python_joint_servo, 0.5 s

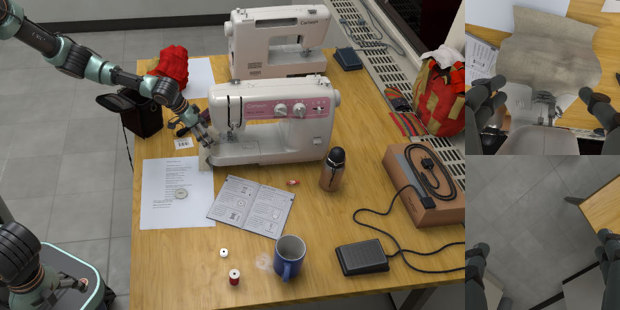R joints 56 0 58 0 -114 -90, 656 -237 1177, 0 0 -100, 0 100 0, 126, tips 0 -75 146, 12 74 147, -12 74 147. L joints 6 35 77 19 -56 -52, 546 554 960, 46 30 -84, -63 78 -6, 88, tips 0 54 146, 12 -51 147, -12 -52 147. Torso joints 914. Camera 1112 -395 1984, -31 63 -72, 89 46 2
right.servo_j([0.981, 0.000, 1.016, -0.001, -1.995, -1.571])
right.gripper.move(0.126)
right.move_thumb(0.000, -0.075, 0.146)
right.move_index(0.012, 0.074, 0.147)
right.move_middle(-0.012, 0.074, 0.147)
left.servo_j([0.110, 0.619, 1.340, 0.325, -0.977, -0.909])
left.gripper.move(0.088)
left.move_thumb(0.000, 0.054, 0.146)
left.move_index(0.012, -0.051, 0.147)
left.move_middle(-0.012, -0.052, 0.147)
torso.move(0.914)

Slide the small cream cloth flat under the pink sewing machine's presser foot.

right.servo_j([0.981, 0.000, 1.013, -0.001, -1.994, -1.571])
left.servo_j([-0.026, 0.602, 1.412, 0.094, -0.736, -0.708])
left.gripper.move(0.069)
left.move_thumb(0.000, 0.042, 0.146)
left.move_index(0.012, -0.035, 0.146)
left.move_middle(-0.012, -0.036, 0.146)
